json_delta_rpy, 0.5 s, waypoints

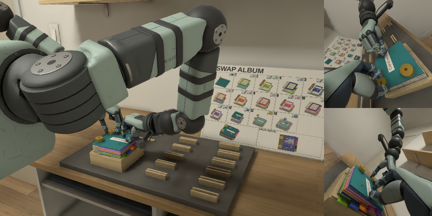R 425 -53 105, 15 54 -83, 22 80 56, 0, tips 13 32 104, 14 48 105, 5 37 62, -8 34 55. L 455 29 102, 0 0 -100, -35 94 0, 17, tips 15 -25 105, 20 -55 105, 5 -53 105, -8 -35 48. Base. Camera -209 -526 470, 83 45 -33, 47 -88 -3

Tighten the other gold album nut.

{"right": {"position": {"x": -0.6, "y": -1.0, "z": -6.8}, "rotation": {"roll": -0.4, "pitch": 0.3, "yaw": 0.0}, "grip": 0.17, "thumb": {"thumb_x": -0.7, "thumb_y": -15.4, "thumb_z": 2.8}, "index": {"index_x": 0.0, "index_y": -0.1, "index_z": 0.0}, "middle": {"middle_x": 0.0, "middle_y": 0.0, "middle_z": 0.1}, "ring": {"ring_x": 0.0, "ring_y": 0.6, "ring_z": -0.5}}, "left": {"position": {"x": -0.3, "y": -0.2, "z": -0.5}, "rotation": {"roll": 0.0, "pitch": -0.1, "yaw": -29.3}, "grip": 0.01, "thumb": {"thumb_x": -3.0, "thumb_y": -21.2, "thumb_z": -7.6}, "index": {"index_x": -0.9, "index_y": 8.9, "index_z": -2.0}, "middle": {"middle_x": 0.3, "middle_y": 9.5, "middle_z": -4.1}, "ring": {"ring_x": 0.0, "ring_y": -1.6, "ring_z": -1.5}}, "base": {"forward": -0.1, "left": 0.0, "turn_left": 0.0}}
